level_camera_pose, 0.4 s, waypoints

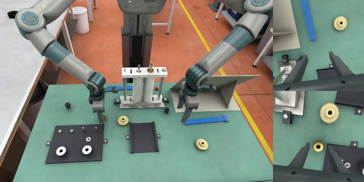R -159 801 539, 0 100 1, 7 1 -100, 57. L 255 714 504, 0 100 0, 7 0 -100, 72. Base. Camera 1602, 3 74 67, 100 -4 0
R460700385500600501507501400057 L564678376500600500507500400072 B500500500

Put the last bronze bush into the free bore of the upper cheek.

R460703385500600501506501400058 L564679376499600499507499400072 B500499499
